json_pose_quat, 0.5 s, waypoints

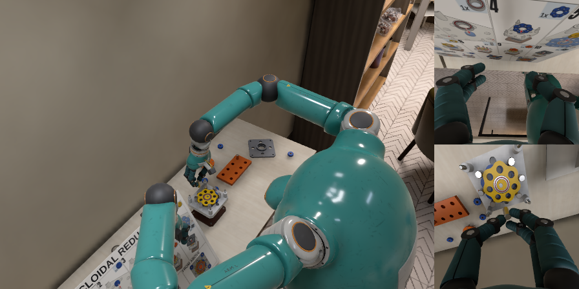R 457 32 152, 11 3 -99, 25 97 5, 1, tips 0 -9 146, 12 12 148, -12 5 146. L 313 322 219, -1 0 -100, 0 -100 0, 73, tips 0 46 146, 12 -44 147, -12 -45 147. Base. Camera -82 642 1082, 43 -59 -69, -82 -58 -2
{"right": {"position": [0.457, 0.032, 0.152], "rotation": [0.055, 0.129, 0.990, 0.020], "gripper": 0.001, "thumb": [0.000, -0.009, 0.146], "index": [0.012, 0.012, 0.148], "middle": [-0.012, 0.005, 0.146]}, "left": {"position": [0.313, 0.322, 0.219], "rotation": [0.001, 1.000, -0.001, -0.007], "gripper": 0.073, "thumb": [0.000, 0.046, 0.146], "index": [0.012, -0.044, 0.147], "middle": [-0.012, -0.045, 0.147]}, "base": [0.000, 0.000, 0.000]}

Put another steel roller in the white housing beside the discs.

{"right": {"position": [0.457, 0.037, 0.136], "rotation": [0.056, 0.129, 0.990, 0.022], "gripper": 0.000, "thumb": [0.000, -0.004, 0.144], "index": [0.012, 0.005, 0.146], "middle": [-0.012, 0.006, 0.145]}, "left": {"position": [0.313, 0.322, 0.218], "index": [0.012, -0.045, 0.147], "middle": [-0.012, -0.044, 0.147]}}
